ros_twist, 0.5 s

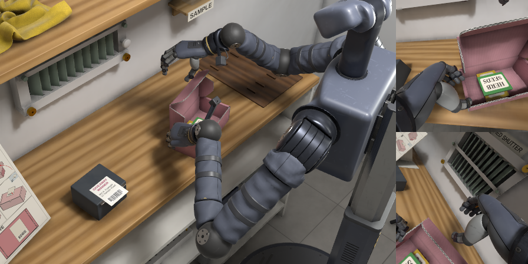R 555 0 1106, 28 12 -95, 87 39 31, 55, tips 15 12 124, 21 82 125, 4 82 125, -13 82 122, -27 84 109. L 461 75 939, 4 -48 -88, -99 -14 3, 46, tips 16 -16 124, 21 -78 125, 4 -78 125, -13 -78 122, -27 -80 109. Base. Camera -165 1223 2268, 33 -63 -70, -87 -50 5

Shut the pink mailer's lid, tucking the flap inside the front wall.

right_twist: {linear: {x: -0.080, y: -0.002, z: -0.074}, angular: {x: -0.09, y: 0.25, z: -0.02}}
right_gripper: {position: 0.055}
right_thumb: {thumb_x: 0.000, thumb_y: 0.000, thumb_z: 0.000}
right_index: {index_x: 0.000, index_y: 0.000, index_z: 0.000}
right_middle: {middle_x: 0.000, middle_y: 0.000, middle_z: 0.000}
right_ring: {ring_x: 0.000, ring_y: 0.000, ring_z: 0.000}
right_little: {little_x: 0.000, little_y: 0.000, little_z: 0.000}
left_twist: {linear: {x: 0.000, y: 0.000, z: 0.000}, angular: {x: 0.00, y: 0.00, z: 0.00}}
left_gripper: {position: 0.046}
left_thumb: {thumb_x: 0.000, thumb_y: 0.000, thumb_z: 0.000}
left_index: {index_x: 0.000, index_y: 0.000, index_z: 0.000}
left_middle: {middle_x: 0.000, middle_y: 0.000, middle_z: 0.000}
left_ring: {ring_x: 0.000, ring_y: 0.000, ring_z: 0.000}
left_little: {little_x: 0.000, little_y: 0.000, little_z: 0.000}
cmd_vel: {linear: {x: 0.000, y: 0.000}, angular: {z: 0.000}}
